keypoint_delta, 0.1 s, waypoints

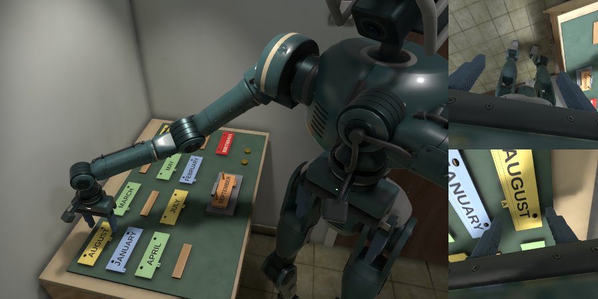R -386 808 622, 1 100 -1, -98 1 21, 66. L 167 424 312, 0 100 0, -71 0 70, 110. Base. Camera 862, -1 64 77, 100 2 0

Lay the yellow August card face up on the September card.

R500509502498500501498500501 L500500500 B500500500
